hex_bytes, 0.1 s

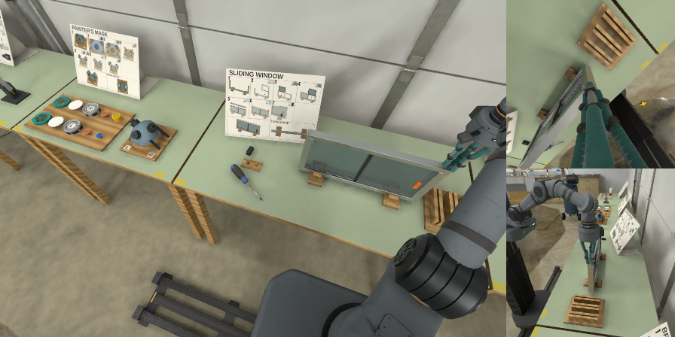R 630 630 454, 1 100 0, 87 -1 -50, 14. Base. Camera 879, 0 82 57, 100 0 0

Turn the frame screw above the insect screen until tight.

8088058057FF7FC529E47800800800
